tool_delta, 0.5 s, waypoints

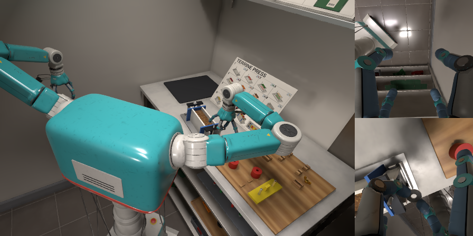R 270 684 795, 1 100 0, -69 1 -73, 17, tips 0 -16 111, 84 0 118, 0 15 111, -79 0 120. L -559 642 960, 0 100 0, -95 0 30, 89, tips 0 51 123, 51 0 123, 0 -51 123, -51 0 123. Base. Camera 831, 4 62 78, 100 -6 0

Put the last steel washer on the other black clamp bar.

R444489510500500500485t500502499i500500500m500494497r500500500 L500500500500500500501t500500500i501500500m500500500r500500500 B500500500
